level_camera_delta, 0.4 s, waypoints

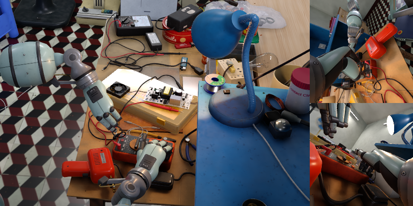R 66 993 997, 31 69 65, 34 -72 61, 0, tips 65 90 86, 23 60 117, 5 62 123, -13 58 117. L -68 938 1064, 44 88 17, -37 0 93, 8, tips 15 -30 124, 16 -64 125, 7 -43 74, -10 -40 66. Camera 1029, 4 62 78, 100 -6 0

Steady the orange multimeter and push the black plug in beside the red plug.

R501506500499500501501t499500500i500501500m500499500r500499500 L499507503514526497501t500501500i500500500r500500500
